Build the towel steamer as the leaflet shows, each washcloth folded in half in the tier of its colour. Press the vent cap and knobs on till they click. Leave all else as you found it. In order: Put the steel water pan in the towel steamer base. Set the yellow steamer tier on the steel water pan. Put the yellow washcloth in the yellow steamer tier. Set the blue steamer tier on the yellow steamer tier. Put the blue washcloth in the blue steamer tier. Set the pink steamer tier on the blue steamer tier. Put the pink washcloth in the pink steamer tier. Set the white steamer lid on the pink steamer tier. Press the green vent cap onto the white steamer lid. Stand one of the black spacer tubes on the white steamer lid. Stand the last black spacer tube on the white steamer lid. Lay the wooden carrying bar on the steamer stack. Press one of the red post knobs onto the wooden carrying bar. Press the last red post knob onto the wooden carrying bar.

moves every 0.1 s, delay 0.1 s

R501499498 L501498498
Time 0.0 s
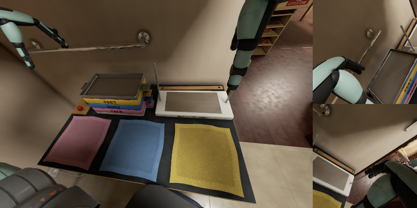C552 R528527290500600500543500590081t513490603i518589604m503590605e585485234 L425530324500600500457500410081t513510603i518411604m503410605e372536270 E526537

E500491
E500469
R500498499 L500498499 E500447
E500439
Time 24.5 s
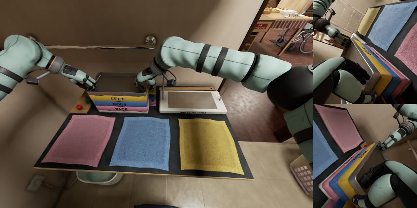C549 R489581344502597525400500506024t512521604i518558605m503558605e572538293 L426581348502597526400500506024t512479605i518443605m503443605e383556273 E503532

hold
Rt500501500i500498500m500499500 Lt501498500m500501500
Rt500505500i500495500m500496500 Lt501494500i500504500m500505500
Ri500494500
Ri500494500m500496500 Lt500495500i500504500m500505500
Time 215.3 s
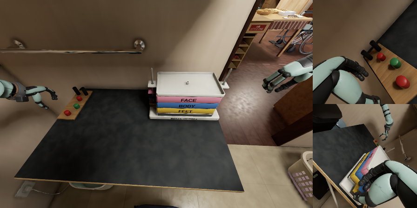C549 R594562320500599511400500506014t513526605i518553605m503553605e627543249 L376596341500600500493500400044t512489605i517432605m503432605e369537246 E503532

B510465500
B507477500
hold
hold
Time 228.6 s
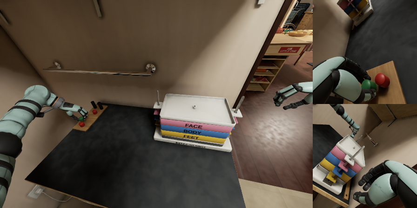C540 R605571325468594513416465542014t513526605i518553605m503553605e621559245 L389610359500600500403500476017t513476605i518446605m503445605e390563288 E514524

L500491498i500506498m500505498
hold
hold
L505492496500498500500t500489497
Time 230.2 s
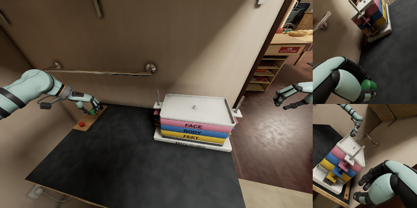C540 R605571325468594513416465542014t513526605i518553605m503553605e621559245 L422586346500600500409500458017t512476605i518447605m503445605e375548270 E514524

L533483488500496499500
L533483488500496500500
L533483487500496500500
L533483487500496499500
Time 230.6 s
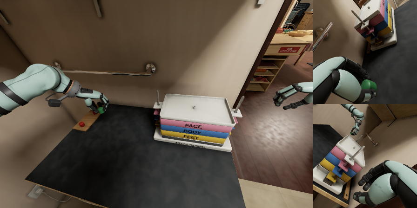C540 R605571325468594513416465542014t513526605i518553605m503553605e621559245 L437579341499600500412499453017t512476605i518447605m503445605e376544271 E514524

L533484488500496499500
L533484488500496499500
L534484487500496499500
L534486487500496500500
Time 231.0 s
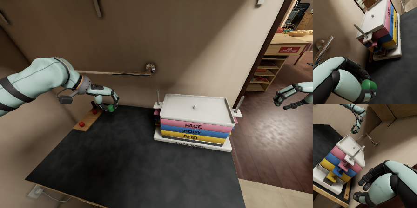C540 R605571325468594513416465542014t513526605i518553605m503553605e621559245 L452572336500600500415500447017t512476605i518447605m503445605e378544275 E514524

L535487488500496500500i499504499
L535490489500496499500
L536492489500497499500
L536494489500497499500
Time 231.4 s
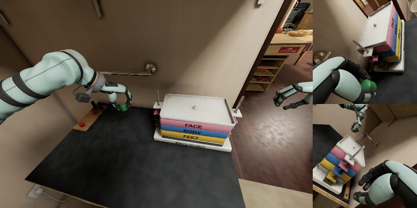C540 R605571325468594513416465542014t513526605i518553605m503553605e621559245 L467568331500600500418500442017t512476604i518446605m503445605e384544283 E514524

L537495489500497499500
L536495489500497500500
L536495489500497500500
L536495489500497499500
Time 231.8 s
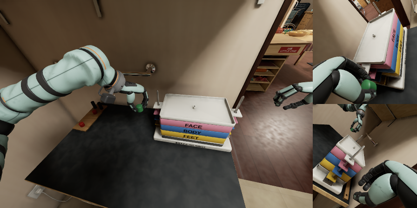C540 R605571325468594513416465542014t513526605i518553605m503553605e621559245 L483566326500600499421499438017t512476604i518446605m503445605e395545294 E514524

L536496489500497499500
L536496490501497500500
L537496492501497500500
L537496496500497499500
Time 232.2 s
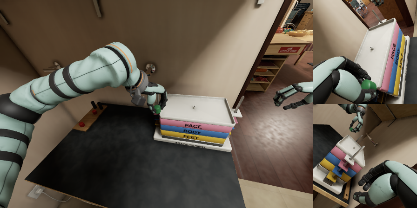C540 R605571325468594513416465542014t513526605i518553605m503553605e620559245 L500565322500600500424499435017t512476604i518446605m503445605e409542302 E514524

L536496501500497499500
L535498507500497499500
L534499513500497499500
L532499518501498500500
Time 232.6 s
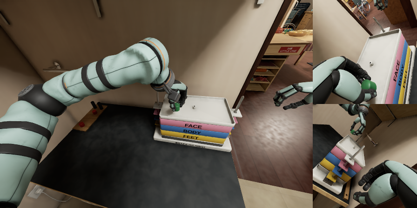C540 R605571325468594513416465542014t513526605i518553605m503553605e620559245 L516564324500600499427499431017t512476604i518446605m503445605e425540308 E514524

L531499520501498500500
L531499520501497499500
L528501518
L518507512501499499500
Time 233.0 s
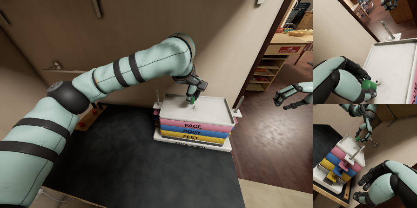C540 R605571325468594513416465542014t513526605i518553605m503553605e620559245 L530565333500600499430499428017t512475604i518446605m503445605e440541310 E514524

L506513505
L499509501
hold
hold
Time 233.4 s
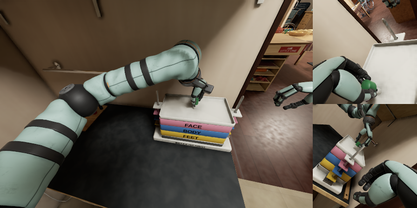C540 R605571325468594513416465542014t513526605i518553605m503553605e620559245 L534569335500600500431500428017t512476604i518446605m503445605e446543310 E514524

hold
hold
hold
L498499500
L497499501
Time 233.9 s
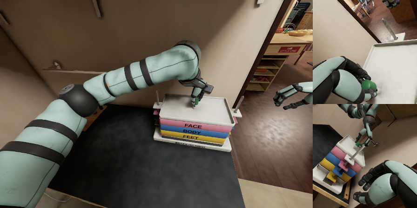C540 R605571325468594513416465542014t513526605i518553605m503553605e620559245 L534569335500600500431500428017t512476604i518446605m503445605e445544310 E514524

hold
hold
hold
L498499498
L498501497
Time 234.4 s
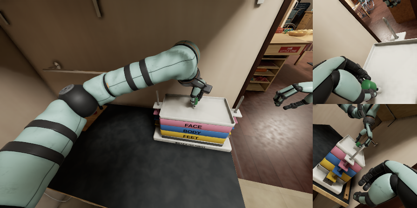C540 R605571325468594513416465542014t513526605i518553605m503553605e620559245 L533569335500600500431500428017t512476604i518446605m503445605e445544310 E514524

L499502497
L499502497
L499502498
L499502499
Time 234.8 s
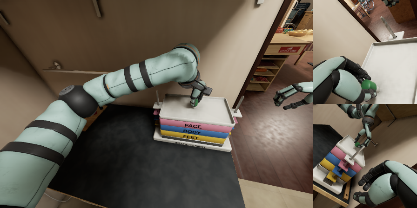C540 R605571325468594513416465542014t513526605i518553605m503553605e620559245 L533570335500600500431500428017t512476604i518446605m503445605e445544310 E514524

L499502499
L498502498t499489497i500505499m501506498
L498502498
L499501499
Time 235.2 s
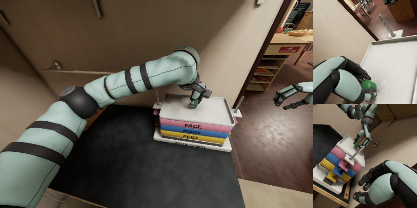C540 R605571325468594513416465542014t513526605i518553605m503553605e620559245 L533572334500600500431500428017t512475604i518446605m503445605e444545310 E514524

L499501499
L499502499
L498502499
L498502499
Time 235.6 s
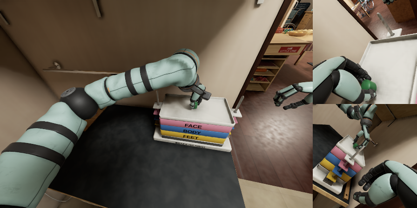C540 R605571325468594513416465542014t513526605i518553605m503553605e620559245 L533573334500600500431500428017t512475604i518446605m504445605e444546310 E514524

L499501499
L499501499
L499501499
hold
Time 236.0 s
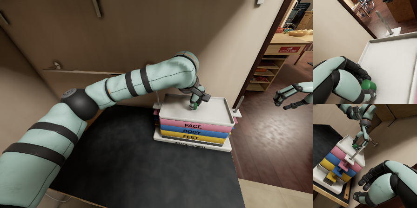C540 R605571325468594513416465542014t513526605i518553605m503553605e620559245 L533575334500600500431500428017t511475604i518446605m504445605e444547310 E514524

hold
Lt502486496i500506498m500508497
Lt503478491i499512496m500510495
Lt504474489i499514495m500512495
